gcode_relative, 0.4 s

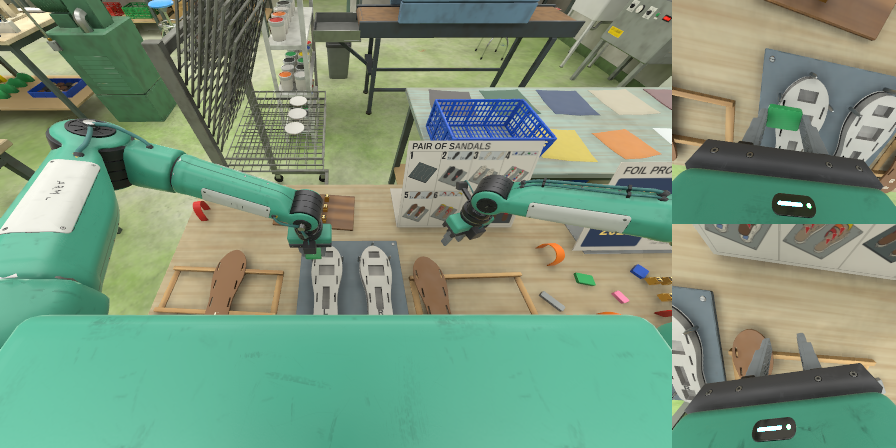R 461 -357 902, 0 1 -100, 30 -96 -1, 38. L 420 66 898, 0 0 -100, 1 -100 0, 47. Base. Head 0 57. Camera 125 -1 1504, 55 0 -84, 0 -100 0

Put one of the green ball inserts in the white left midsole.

T1 G91 G1 X0.0 Y-0.3 Z-0.1
T2 G91 G1 X-25.7 Y-32.9 Z-29.4 A-0.3 B0.0 C-0.5 S43.3
